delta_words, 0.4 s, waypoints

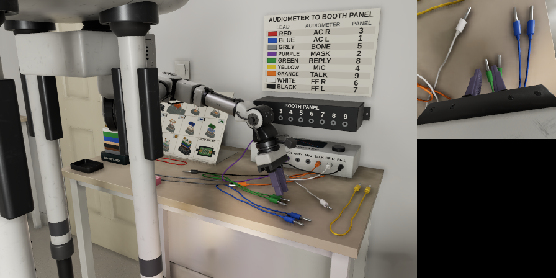R 210 404 935, 28 94 -20, -59 0 -81, 23. Base. Camera 438, 0 26 97, 100 1 0

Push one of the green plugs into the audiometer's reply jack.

R down 19 ccw 1 B500500500
